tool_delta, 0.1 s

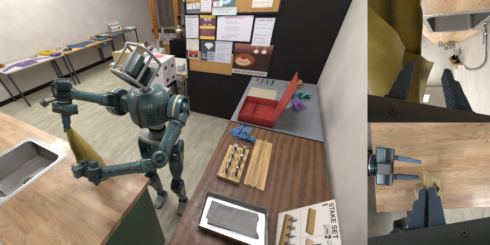R -625 516 691, -17 93 -33, -95 -6 32, 2. L -616 718 616, -78 31 55, -62 -26 -74, 42. Base. Camera 1005, -4 61 79, 100 7 0

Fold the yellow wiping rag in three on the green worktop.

R500500500500500500498 L501499514500500500500 B500500500
